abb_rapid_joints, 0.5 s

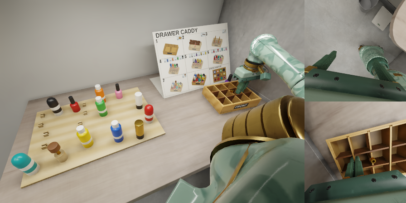R joints 132 122 -103 80 114 -122 -143, 166 -734 874, 0 -1 -100, 60 80 -1, 3. L joints 147 76 -121 134 144 -113 83, 362 318 997, 0 1 -100, -18 -98 -1, 110. Torso joints 244. Base. Head -52 42. Camera 158 -65 1285, 46 -58 -67, -78 -62 0
T_ROB_R: MoveAbsJ [131.6,122.3,-103.4,79.8,114.4,-122.3,-143.3], vmax, fine, tool0;
T_ROB_R: g_MoveTo 2.9;
T_ROB_L: MoveAbsJ [147.3,75.5,-120.9,133.9,143.6,-113.4,82.6], vmax, fine, tool0;
T_ROB_L: g_MoveTo 110.0;
Set_torso [244.4];
Set_base [0.0,0.0,0.0];
Set_head [-51.5,42.0];

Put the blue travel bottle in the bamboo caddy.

T_ROB_R: MoveAbsJ [124.4,120.6,-94.5,80.6,122.0,-128.1,-138.7], vmax, fine, tool0;
T_ROB_R: g_MoveTo 19.9;
T_ROB_L: MoveAbsJ [147.3,75.5,-120.9,133.9,143.6,-113.4,82.7], vmax, fine, tool0;
